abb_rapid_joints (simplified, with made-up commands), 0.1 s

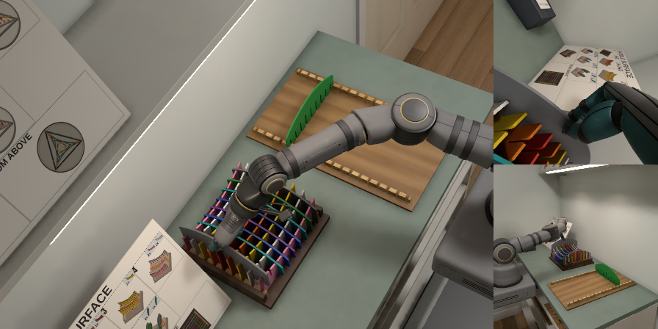R joints 1 79 82 61 -74 42 -29, 563 403 158, 32 6 -95, 13 99 11, 0, tips 12 32 104, 18 43 106, 3 46 105. Torso joints 582. Base. Camera 9 821 1453, 40 -39 -83, -82 -55 -14
MoveAbsJ [0.7,79.1,82.4,61.4,-73.6,42.3,-29.4], v10, fine, tool0;
g_MoveTo 0.0;
Set_thumb [12.4,31.7,104.5];
Set_index [17.7,42.6,105.5];
Set_middle [3.2,45.8,104.9];
Set_torso [581.5];
Set_base [0.0,0.0,0.0];

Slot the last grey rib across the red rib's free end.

MoveAbsJ [0.9,80.3,83.2,61.8,-75.2,42.2,-29.1], v50, fine, tool0;
g_MoveTo 0.6;
Set_thumb [16.0,44.4,100.2];
Set_index [16.9,39.0,103.3];
Set_middle [3.6,44.3,104.3];
Set_torso [580.6];
Set_base [0.0,-0.2,0.0];
